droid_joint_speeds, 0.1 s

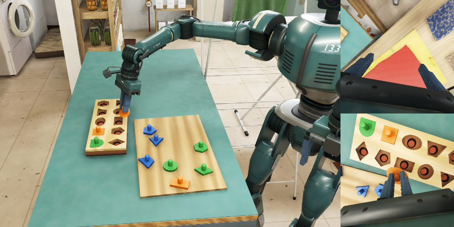R joints 84 72 -89 82 -96 71 19, 514 -489 99, 25 -3 -97, -14 -99 0, 15. L joints 103 50 -89 94 -80 101 -134, 479 254 240, 0 0 -100, 0 100 0, 110. Torso joints 444. Base. Camera 1133 421 755, -58 -62 -53, -73 69 0

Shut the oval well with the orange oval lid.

[-0.05, -0.55, 0.11, -1.37, 0.31, -0.03, -1.19, 0.89, 0.00, 0.00, 0.00, 0.00, 0.00, 0.00, 0.00, 0.00, 0.000, 0.000, 0.000, 0.00]
